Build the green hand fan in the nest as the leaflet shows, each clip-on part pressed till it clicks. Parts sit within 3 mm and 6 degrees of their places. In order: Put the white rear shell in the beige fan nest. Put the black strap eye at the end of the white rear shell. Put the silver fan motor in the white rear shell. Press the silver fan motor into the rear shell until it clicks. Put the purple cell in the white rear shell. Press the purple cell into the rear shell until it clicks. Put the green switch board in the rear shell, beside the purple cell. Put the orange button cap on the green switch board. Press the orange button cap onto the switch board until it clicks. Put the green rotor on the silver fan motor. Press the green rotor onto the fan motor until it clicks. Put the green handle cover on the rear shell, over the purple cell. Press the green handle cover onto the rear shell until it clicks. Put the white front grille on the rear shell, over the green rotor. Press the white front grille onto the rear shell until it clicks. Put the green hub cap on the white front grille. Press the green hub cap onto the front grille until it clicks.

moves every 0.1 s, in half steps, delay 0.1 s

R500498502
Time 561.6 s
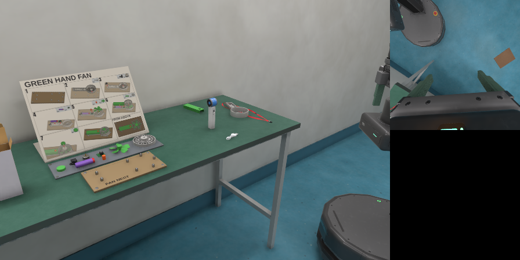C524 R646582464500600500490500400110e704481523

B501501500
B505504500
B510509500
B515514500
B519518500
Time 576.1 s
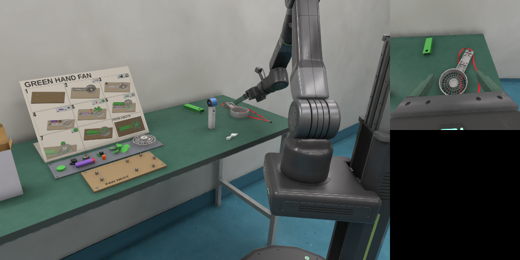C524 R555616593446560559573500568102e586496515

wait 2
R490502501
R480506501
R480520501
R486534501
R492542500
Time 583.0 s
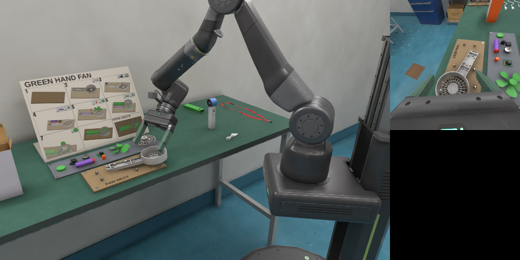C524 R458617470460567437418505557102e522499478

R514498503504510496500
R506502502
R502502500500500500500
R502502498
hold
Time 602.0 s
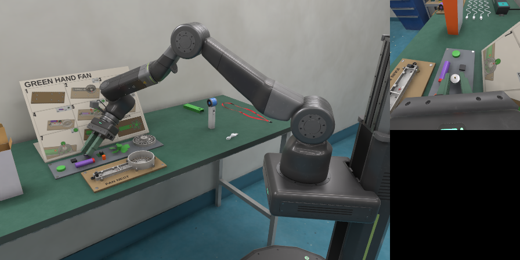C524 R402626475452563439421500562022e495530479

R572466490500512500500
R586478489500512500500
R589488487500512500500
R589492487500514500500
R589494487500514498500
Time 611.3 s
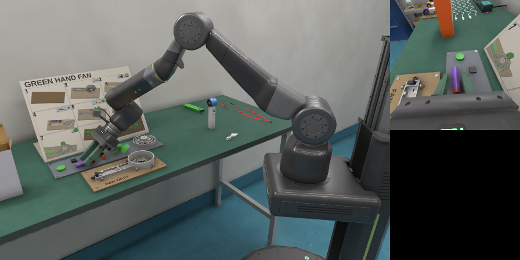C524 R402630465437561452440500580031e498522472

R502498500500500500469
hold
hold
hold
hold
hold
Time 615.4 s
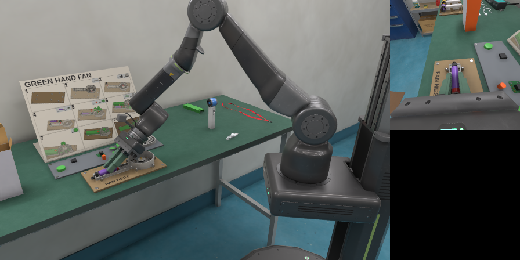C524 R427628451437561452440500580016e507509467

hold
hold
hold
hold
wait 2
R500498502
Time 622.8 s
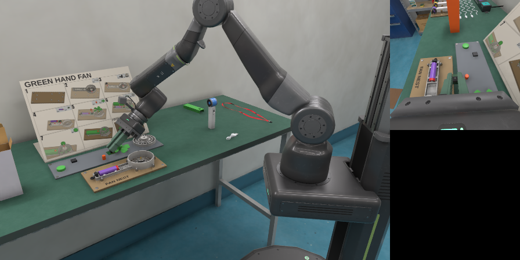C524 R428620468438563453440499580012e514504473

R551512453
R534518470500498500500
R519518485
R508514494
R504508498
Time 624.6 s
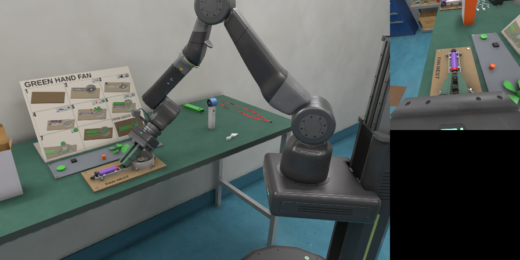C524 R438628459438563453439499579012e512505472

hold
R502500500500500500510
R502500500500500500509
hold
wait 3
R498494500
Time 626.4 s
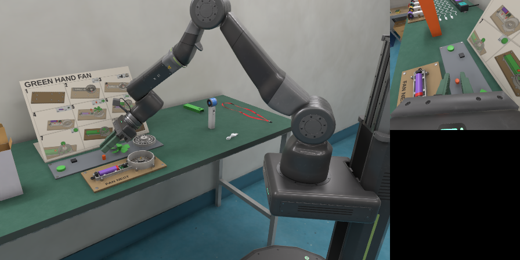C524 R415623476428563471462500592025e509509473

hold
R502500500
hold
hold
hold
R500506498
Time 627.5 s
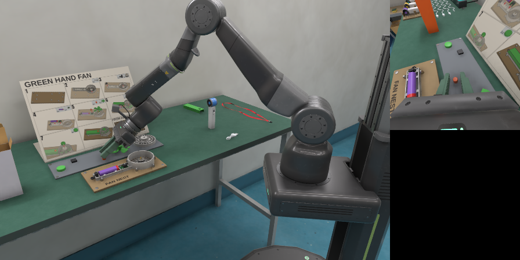C524 R415629476428563471462500593025e506512474

R502506498
hold
hold
R502498500500500500475
hold
hold
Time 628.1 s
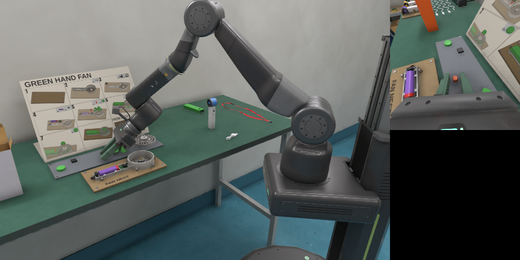C524 R415630476428563471462500593025e505513474

hold
hold
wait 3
R512486493
R523474485
R540468470
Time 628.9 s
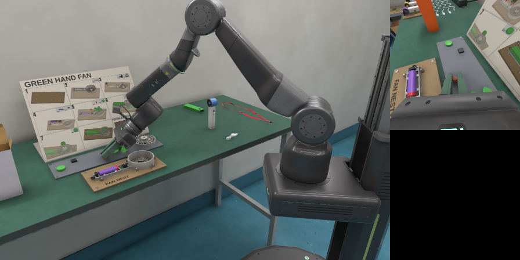C524 R416628475428563471462500593011e506512474

R558472457
R569478450
R571486450
R562490456
R546494465
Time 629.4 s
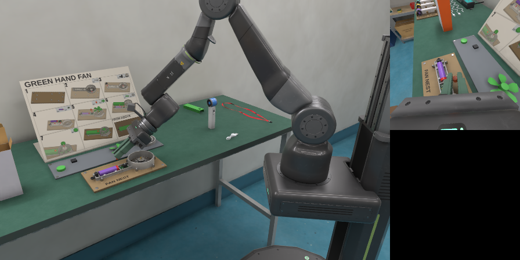C524 R433623463428563471463500593011e515502469

R527498480500498500500
R510502493
hold
R500502500
hold
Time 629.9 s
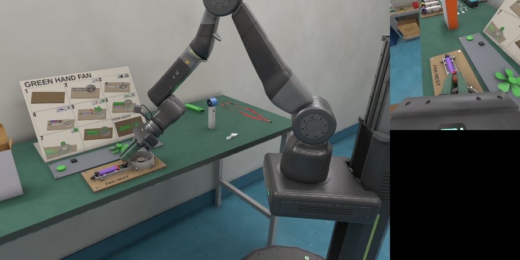C524 R437623459428563471462500592011e518500467

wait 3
R502500500
R502504500
R502508500
R502508500
R502508500
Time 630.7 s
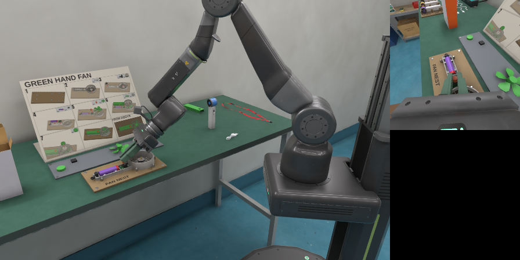C524 R437624459428563471462500592011e517501468

hold
hold
R502498498
R502492498500500500500
R504492498498500504500
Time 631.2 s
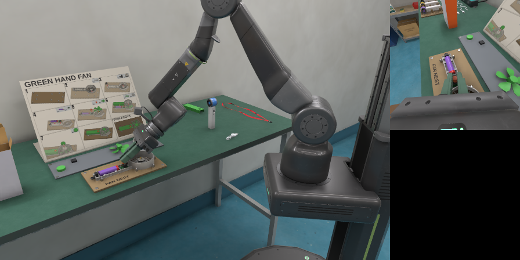C524 R437624459428563470462500592011e517501468

R506492500495500510500
R506494502493500514500
R504496502493500514500
R502500502
R502502500
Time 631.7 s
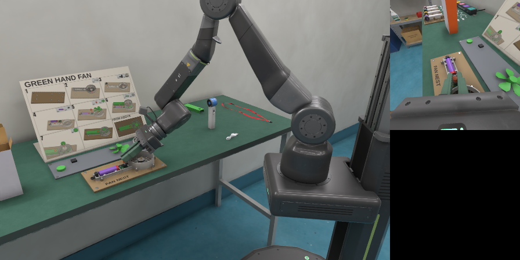C524 R438623459423555468462500593011e516502472

R502504498500500502500
R502506498
R502504500
hold
hold
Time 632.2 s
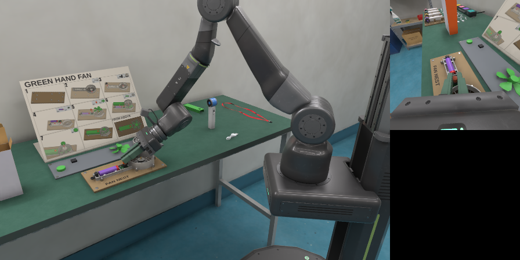C524 R438624460422553468462500592011e515504474

R502500500500500500510
R502500500500500500509
hold
hold
hold
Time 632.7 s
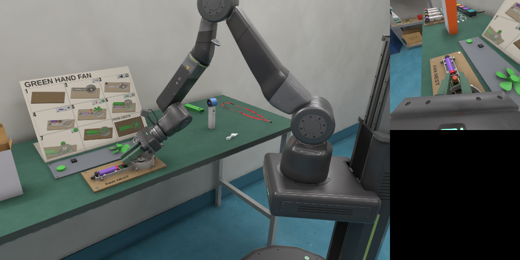C524 R438624460422553468462500592020e515504474

R502498498
R502496498
R500492498
R500486500
R500484500
R500486498
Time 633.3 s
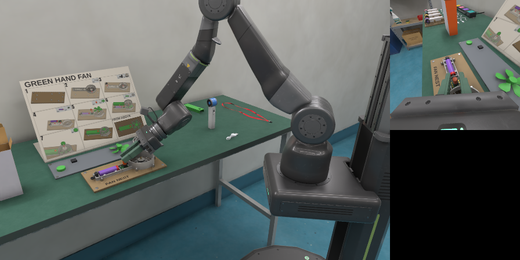C524 R438622460422553468462500593020e516502473

R500490498
hold
R502498500
R502498500500500500480
hold
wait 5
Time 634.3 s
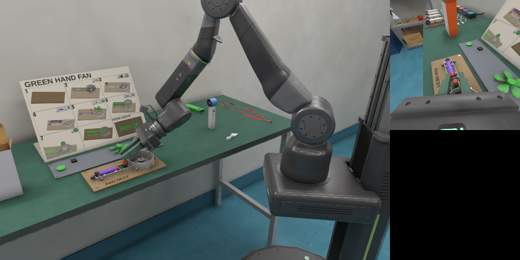C524 R437621460422553468462500593020e517501472

hold
hold
hold
R502500500
R502506500
R502514498
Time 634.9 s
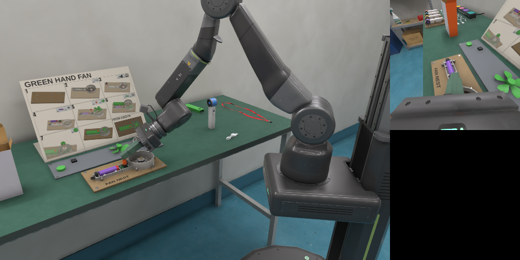C524 R437621460422553468462500592000e517501472

R502520498
R504528500
R504532500
R504538500
R504540498
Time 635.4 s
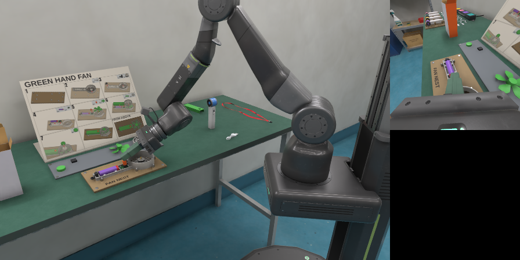C524 R437623460420550467462500592000e514504474

hold
hold
hold
R506520502
R503504510503502488531
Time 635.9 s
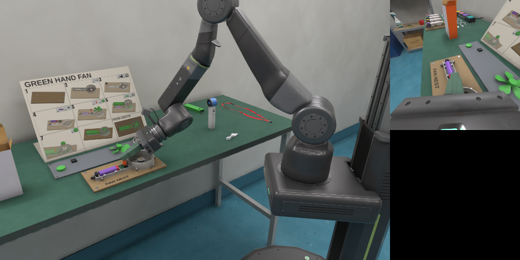C524 R437623460419548467462499593000e514505475

R492492529505506488500
R481484553505508488500
R472486578503512488500
R467494592503516488500
R466500596503516490500
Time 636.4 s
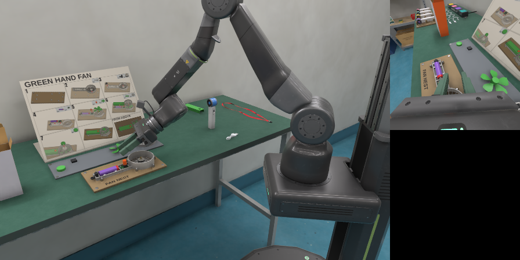C524 R433620471422557473468501595031e518502475

R467502594503516490500
R475502580504514492500
R479500557504510494500
R490500531
R498502508
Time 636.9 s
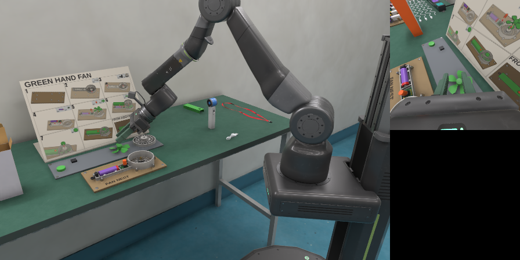C524 R425621494425564484480501598031e516505479

R502504498
R502502498
hold
hold
R502508498500502500500
R502518498
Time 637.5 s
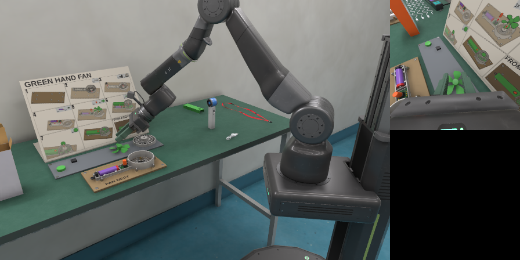C524 R424622495425564485481500598031e515506480

R500526496
R500526498
R500520498500502500500
R502514498
hold
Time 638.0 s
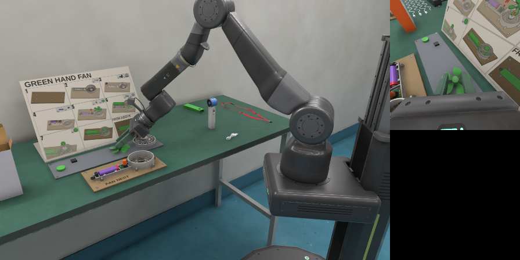C524 R424628495425564486482500598031e512509481

R502500500
hold
R502498500500500500469
hold
hold
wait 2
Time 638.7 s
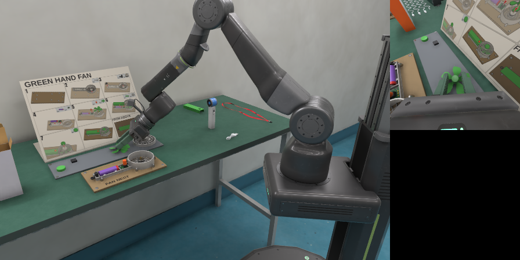C524 R424629495425564486482500598031e512509482

hold
hold
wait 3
R508486492
R517472481
R532462466500498500500
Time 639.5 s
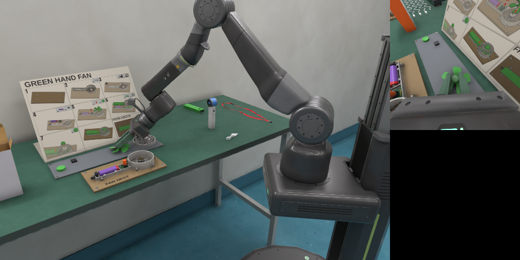C524 R425627494425564486482500598017e513509481

R547462453500496500500
R557470443500496500500
R562482436500496500500
R564492434500494500500
R562498436
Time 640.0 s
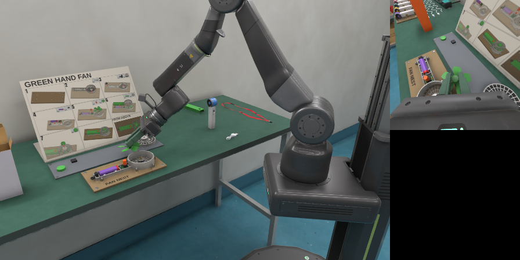C524 R441619478425564484479500598017e524496473

R553500447498496500500
R540500460
R523502477500498500500
R508504492
hold
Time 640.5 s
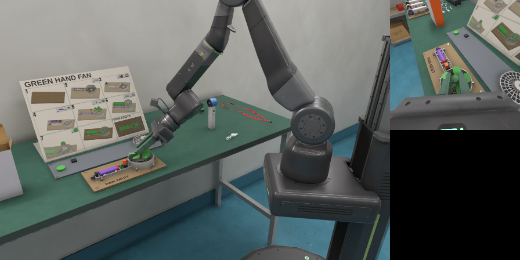C524 R449620469425564482477500597017e527494471

R502502500
R502500500
hold
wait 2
R502500500
R504502500
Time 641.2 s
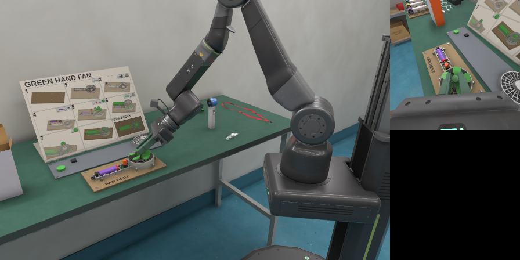C524 R449621469426564482477500597017e526494471

R504506500
R502508500
R502508500
R502508498
hold
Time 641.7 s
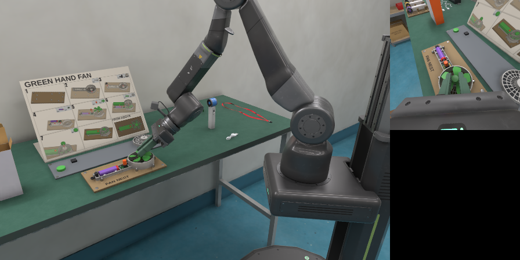C524 R450623469426564482477500597017e524496472

hold
R502498500
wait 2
R502500500
R502502498
R502502498
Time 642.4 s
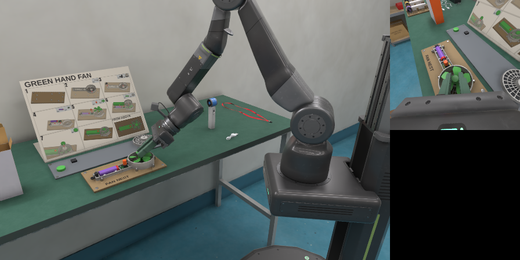C524 R450623469426564482477500597017e524496473

R502502500500500500510
R502502500500500500509
hold
hold
R502498500
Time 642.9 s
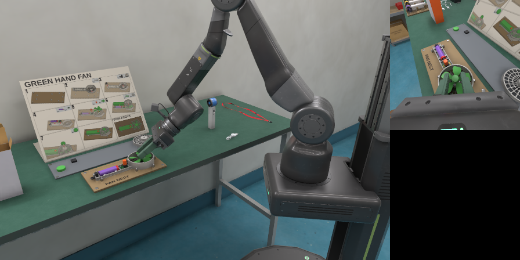C524 R450624469426564482477500597026e523497473

R502492500
R502486498
R500484498
R500486498
hold
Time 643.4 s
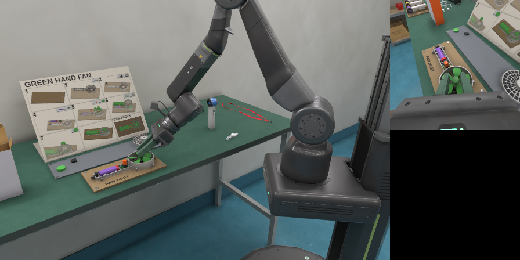C524 R449622469426564482477500597026e525495472

hold
hold
R502498500500500500474
hold
hold
hold
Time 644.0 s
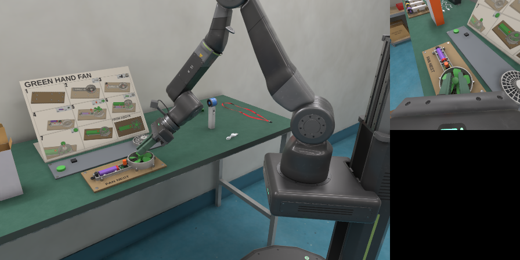C524 R449621469426564482477500597000e525495472

hold
hold
R502502500
R502508500
R502516500
R502522498
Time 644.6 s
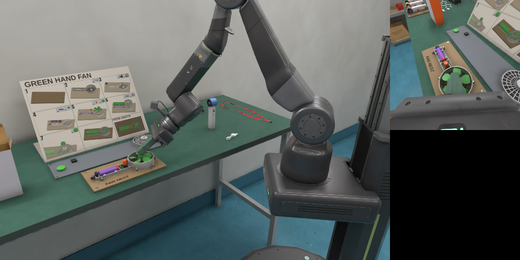C524 R449622469425564482477500597000e525495472

R502530498
R502536500
R504538500
hold
hold
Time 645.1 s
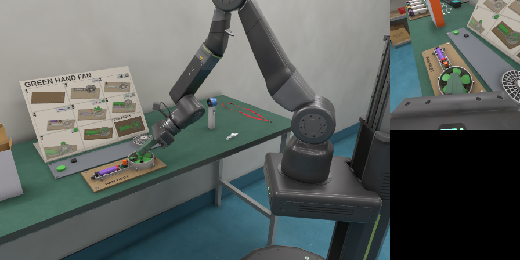C524 R449622469423561482477500597000e523497474

hold
R502520500
R504502508501502490540
R510486529502508492540
R519468555502512496540
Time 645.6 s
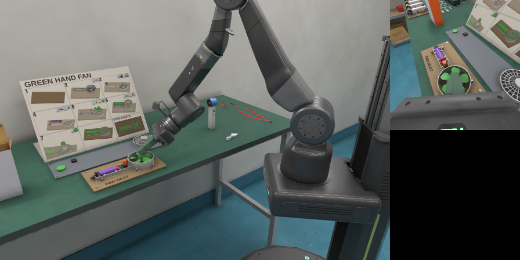C524 R450622471425563483478501598000e525496474

R529462578502516500540
R533470592500520500540
R534474598500522500536
R534474598500520500500
R534474596502520500500
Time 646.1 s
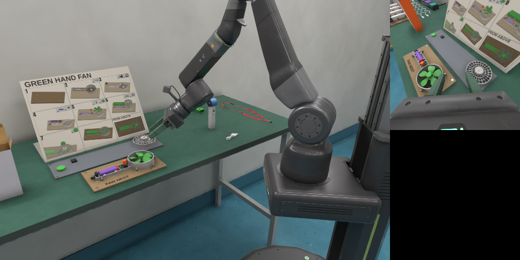C524 R458614494423564496495501600050e536490478

R534474596502522502500
R534474596500522502500
R534474598500520500500
R534474596502520500500
R534474596502522500500
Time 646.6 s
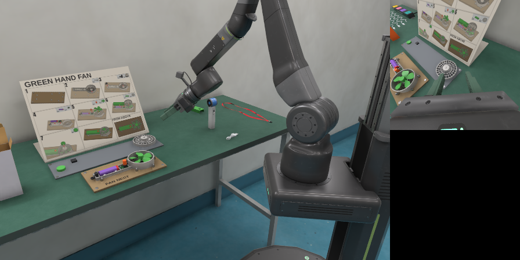C524 R467607522423563511514501599050e546487483

R534474596502522500500
R534474596502520500500
R536478596500520502500
R536482596500522502500
R536488598502522500500
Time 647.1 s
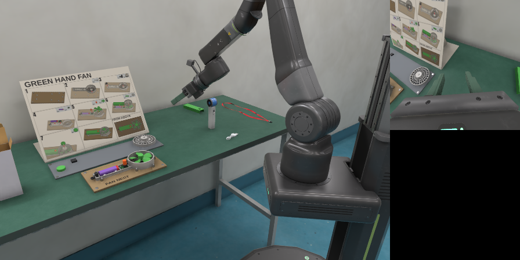C524 R477601549426563526533501594050e552487488

R534494598502522500500
R536502598502522500500
R536510596500522500500
R535522592500520502500
R533534590502520502500
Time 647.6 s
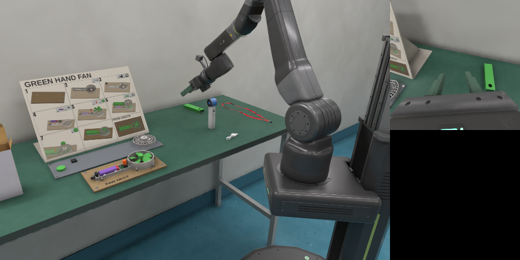C524 R486601577433563540552501586050e553491498

R533544586502520500500
R531552580502518500500
R528560574502516500500
R526564569500514500500
R521554555500512500500
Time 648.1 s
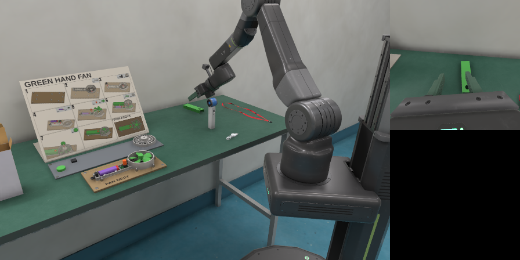C524 R495616600440562551565500576050e552503515

R516542539502510502500
R509524520
R504510504500502500500
hold
hold
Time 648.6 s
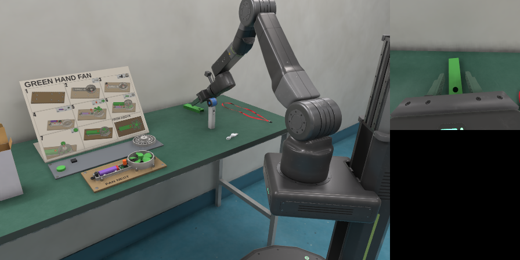C524 R498625607443562555570500572050e551511524

hold
R500508498
R500518496
R502524496
R502524496
R500520496
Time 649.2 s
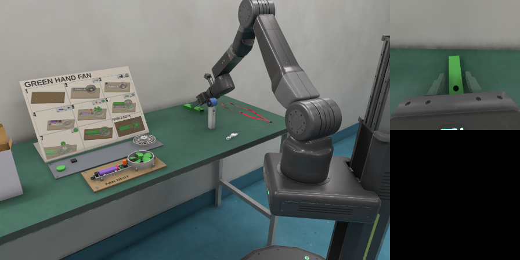C524 R498628607443562555570500572050e551513525

R500514496
hold
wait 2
R502498498500500500460
R502498498500500500460
R500500498500500500460
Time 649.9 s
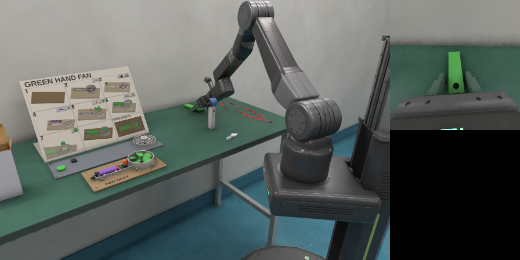C524 R498632606443562555570500572050e551515527

hold
hold
hold
hold
hold
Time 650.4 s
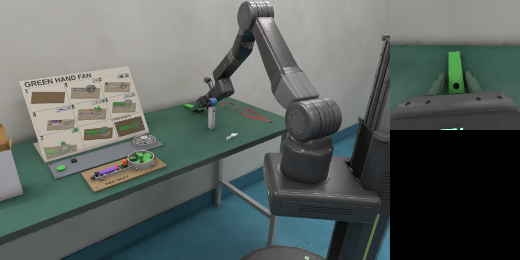C524 R497632606443562555570500572049e551515527

R502498498500500500462
hold
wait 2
R500480494
R495460486502498500500
R488438469502494500500
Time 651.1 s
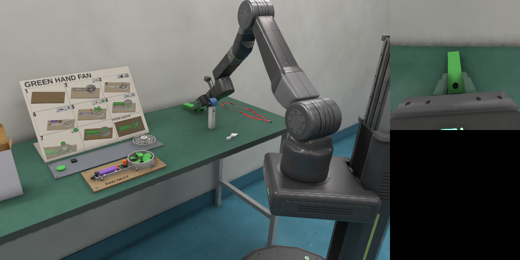C524 R497629606443562554569500572033e551514526

R481424453500488500500
R475418443500484500500
R470424434500482500500
R468434424500480500500
R463444414500476500500
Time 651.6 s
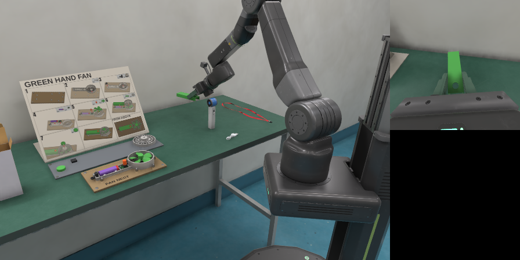C524 R491609591437561547559500581033e552500512

R461460408500474500500
R458474402498472500500
R456488398498472500500
R458498396500472500500
R458506398500472502500
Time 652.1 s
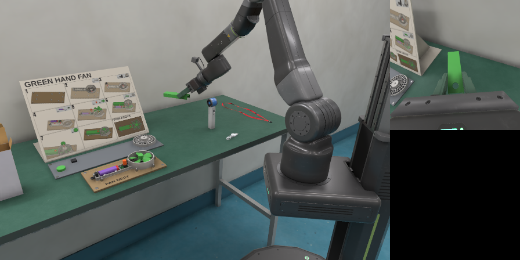C524 R479602565427562529537500593033e552492498

R458512398500472502500
R458516398500472500500
R458514396500472500500
R458514396498472500500
R460516398498472500500
